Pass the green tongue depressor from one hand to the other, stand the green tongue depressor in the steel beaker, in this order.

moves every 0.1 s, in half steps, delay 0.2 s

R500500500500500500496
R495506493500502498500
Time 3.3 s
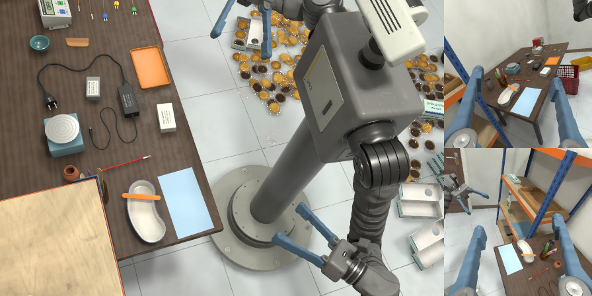C563 R539703414485529405408462503124e526750523 L575754329422507562558542569124e653814335

R487516481503506494487
R473534460505512487500
R457552439508520479490
R444570422511528474500
R436584412514532472490
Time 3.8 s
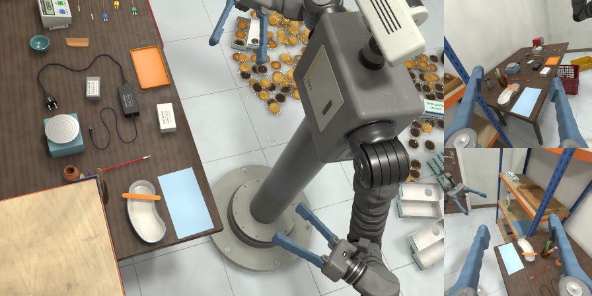C563 R535708409482532407406468507102e525749520 L575754329422507562559542569124e653814335

R432594407514536472500
R432600409515538474490
R431606413515542476500e470496415
R432608418516542481489e472496411
R431612424518544483500e476492416
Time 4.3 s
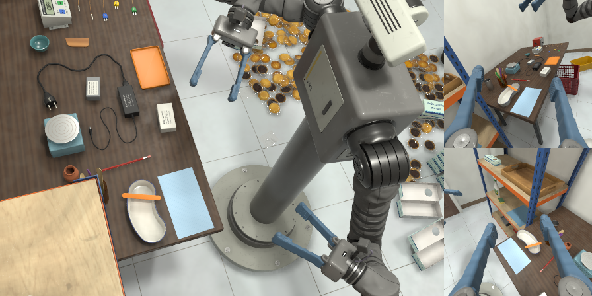C563 R522726391468545417405484527082e518747506 L575754329422507562559542569124e653814335

R428614429517544487490e477468428
R425616436516546491500e477444439
R419618444517548495489e478408445
R411616452516548499500e480366443
R404612461516548503490e489340431
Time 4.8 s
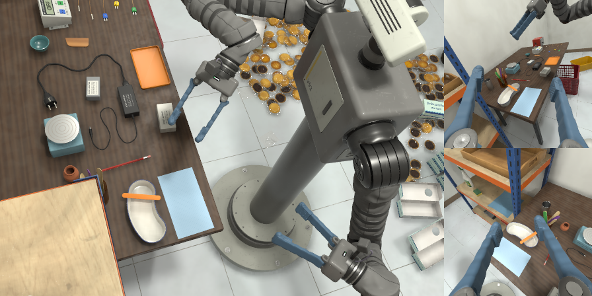C563 R508749376451558435416488553051e514741492 L575754329422507562559542569124e653814335

R394608471513548507500e500340414
R388604480512548511494e510364396
R385602482510546510500e513412382
R390602479511544508497e514460376
R400604470510538502500e517490373
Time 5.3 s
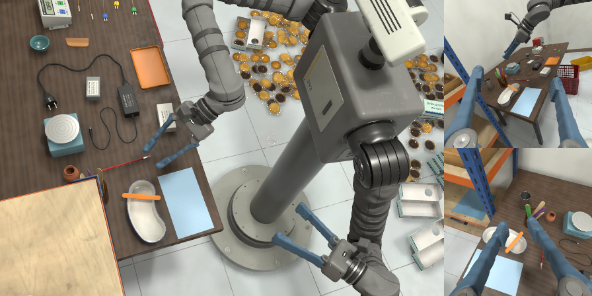C563 R488771369431560460438480576036e513714475 L575754329422507562559542569124e653814335

R412604462508534500500e523500370
R430590462507528497500e524510387
R447570467503520496500e519520414
R467546479501512496500
R482524488500506498500
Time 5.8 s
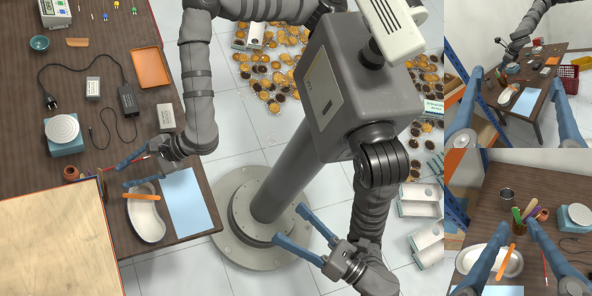C563 R471790363424562480456475586033e517714451 L575754329422507562559542569124e653814335

hold
R498504498
hold
hold
R489510496
R477520493
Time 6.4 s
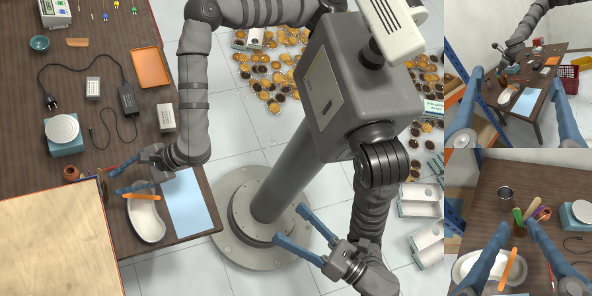C563 R468793361424563482458475587033e518716448 L575754329422507562559542569124e653814335

R461532488
R454536487
R454538487
R459532490
R475522493
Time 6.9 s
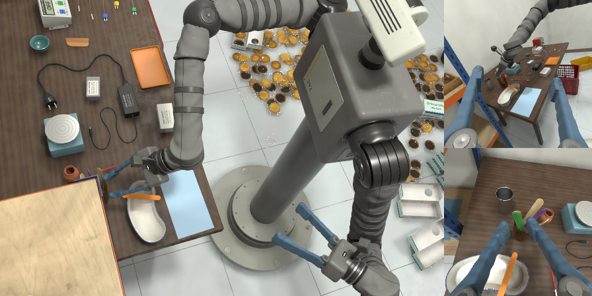C563 R462798359424563482459475588033e518722446 L575754329422507562559542569124e653814335

R486512497
hold
R498500500500498500481
hold
hold
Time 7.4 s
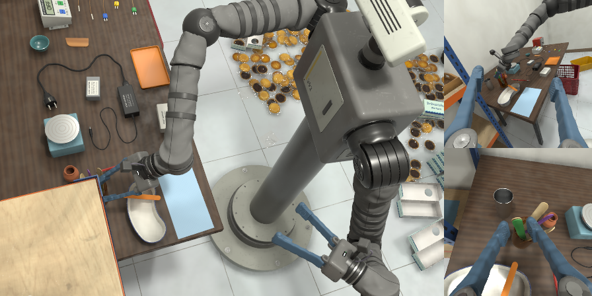C563 R458802358424563482458475587033e518726445 L575754329422507562559542569124e653814335

R500500500500500500500
hold
hold
hold
hold
R500482498 L492500500505500497500
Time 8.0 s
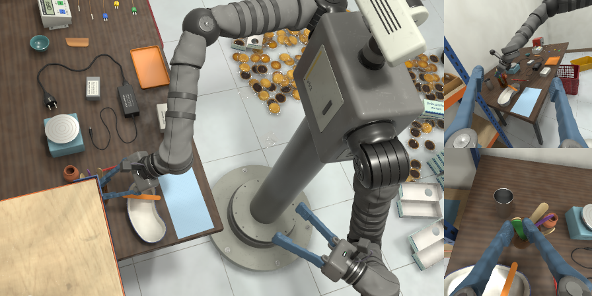C563 R458802358424563482458475587017e518726445 L575754329422507562559542569124e653814335

R503462496 L484500501510500492495
R503426493 L469498502520500483500
R504398489 L457498502527502477491
R505372487 L444496503534502472500
R507360485498502498500 L438498502537502468494
R510364492491504492500 L436498504539500467500e444502475
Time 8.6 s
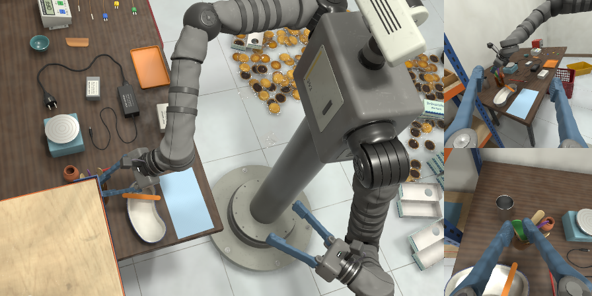C563 R459790357424563481458475587017e518717446 L570754330423507563562529573115e648814331

R510380500482508486500 L434498504539500465496e441502478
R510418510474512479500 L434496505539500465500e439502480
R508454520467514473500 L433496507537500464495e441498480
R508482524463514470500 L433496509537498464500
R507494526461516470500 L433496511536498462496
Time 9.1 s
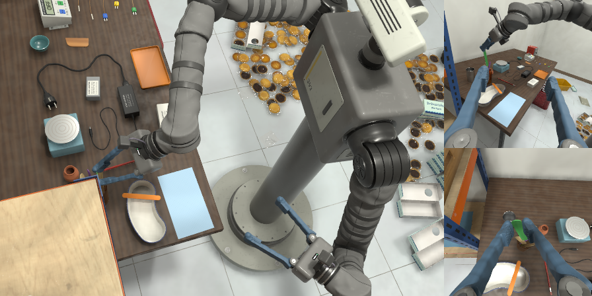C563 R461767357429567479461487591017e518706453 L557753330425507566566493575103e637814326

R507496528461516470500 L432496513536498462500
R507500526461516470500 L434496514536498462496
R507498528461516470500 L434494516534496462500e435492487
R507498528459516470500 L433494518532496459496e433492489
R507498528459516470500 L433494520532496459500
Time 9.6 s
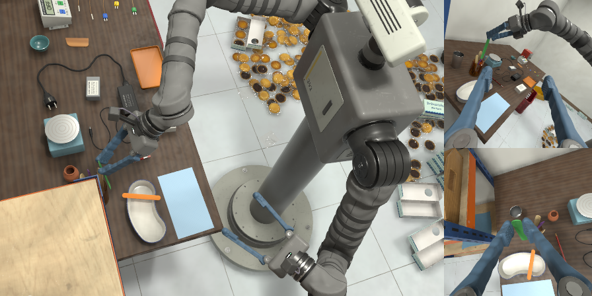C563 R462765362440573467472519594017e514712467 L544753333427509568559458569094e625813323

R507498528459516470500 L433496522532496459495
R507498526461516470500 L433496522530494459500
R507496526461516470500 L433496522531492457496
R507496526461516470500e502548565 L434496524531492457500
R507498528461516470500 L434496526531490457496
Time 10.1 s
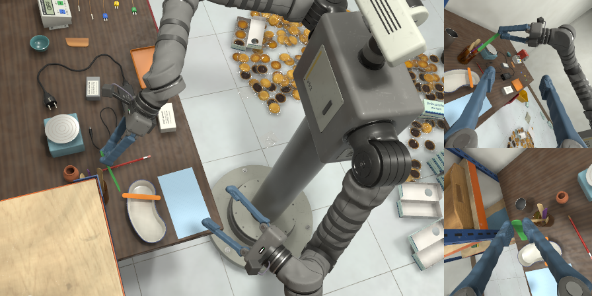C563 R464765367451573453489549587017e512722481 L530752337429515569541429557082e612811320

R507498528461516470500 L436498526528488459500e436484506
R507496528459516470500 L436498526526488458495e435482508
R507496528459516470500 L436498526526486458500
R505496527459516470500 L436498526526484458495
R505496527461516470500 L438500527524482458500
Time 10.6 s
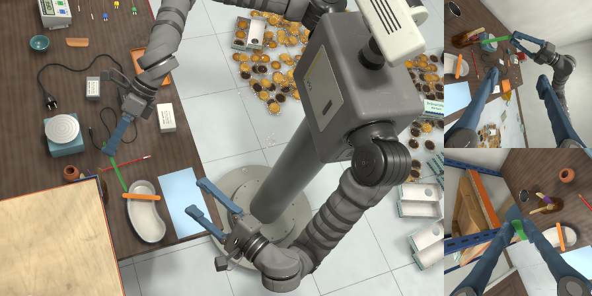C563 R465764373460568439511570570017e513733494 L517751342430522568513410542073e599807321

R505494527461516470500 L438500527524482458495e449476498
R507494528459516470500 L438502525524480458500e460474486
R507494528459516470500 L439502523524478460496e470470474
R505496527459516470500 L441504523524474460500e476468467
R505496527461516470500 L443504522524474462495e478466465
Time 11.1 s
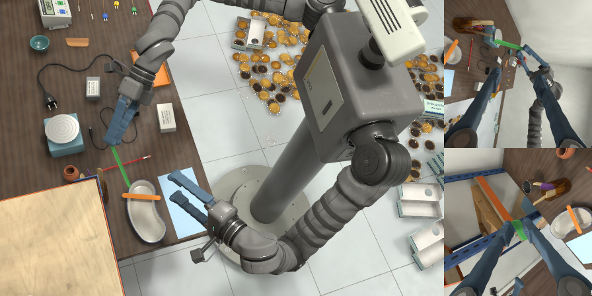C563 R466763378465557425535582546017e517745504 L504751347430531564481405525060e589802320

R505496527461516470500 L443504520524472462500e477464463
R505494525465516473500 L443506520521470463496e475460462
R504496521470512478500 L446506518521470463500e472458468
R503496517477510483500 L450506517519472467500e470460474
L459504512516476472500e473466481
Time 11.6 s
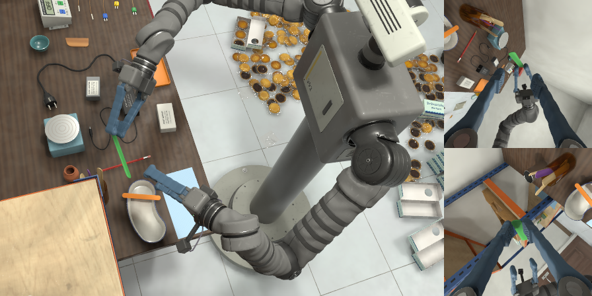C563 R467762384467543416555581520017e523757512 L492752351428541557453412504050e584795312

L470504508512482480500e480474486
L483502505e489484492
L491502502505496495497
hold
hold
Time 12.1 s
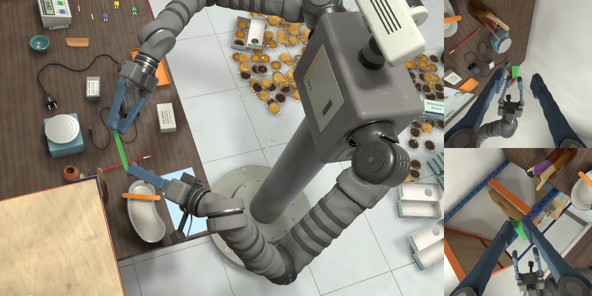C563 R468762385466538414560579511017e525759514 L485753354428547551440420489050e580790310

L500500500500500500500
hold
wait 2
L492510511502498500500e504502501
L482520521506498499500e506506501
L469532533508498500500e505508505
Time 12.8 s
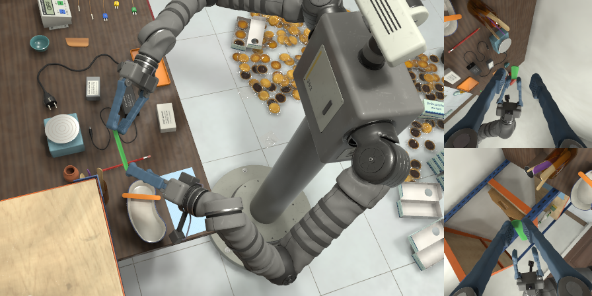C563 R468762385466538414560579511017e525759514 L485753354428547551440421488047e580790310

L461534535508498500500e502508509
L459534535e495508515
L461528531504498501500
L473518521
hold
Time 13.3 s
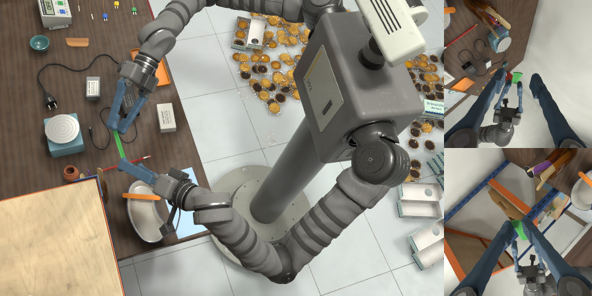C563 R468762385466538414560579511017e525759514 L478760360428545552440422484047e580791312

hold
L498500500500500500465
hold
hold
hold
hold
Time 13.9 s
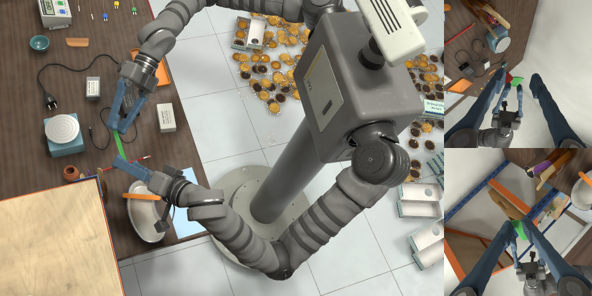C563 R468762385466538414560579511017e525759514 L476761362427545552440422484047e579792313

hold
hold
hold
R500500500500500500533
hold
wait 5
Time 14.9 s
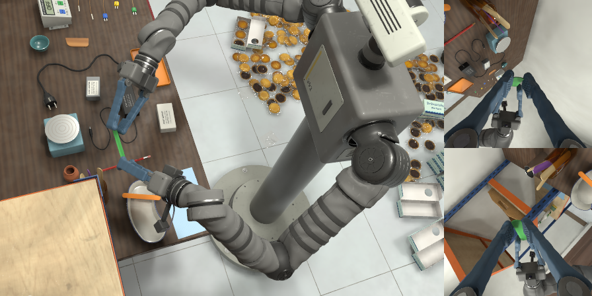C563 R468762385466538414560579511031e525759514 L476761362427545552440422484017e579791313

hold
R503498507
R507492518
R514484541500500500506 L498500502498500502500
R524474568 L495500505493504503500
R527466591500500500523 L490498510484508507500
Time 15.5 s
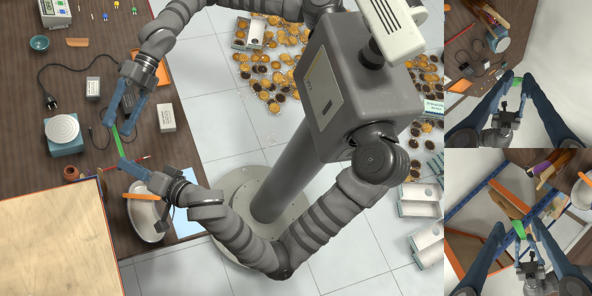C563 R468761387466538414560579511050e526759516 L476761362427545552440422484017e579791313

R527464603e548468591 L482494517474512509500
R524468596500498500530 L477492522465516514500
R517474579 L473490525460518517500e469446472
R512484551 L473492523458520518500e472440466
R507492528 L472494519458520518500e472440468
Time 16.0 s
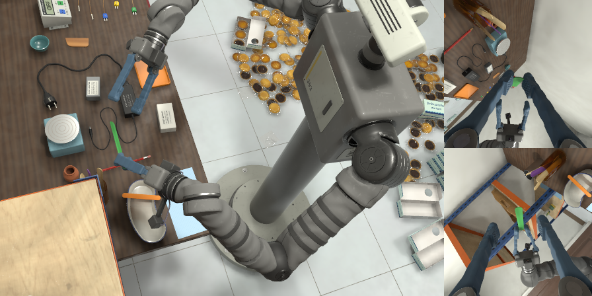C563 R473755404466538414560579511080e534754532 L473760365428548550444417500017e575786310

L473494515456520516500e472446478
L471496511456518516500
L472496507454518516500
L471498501454518516500
L473500495454518516500
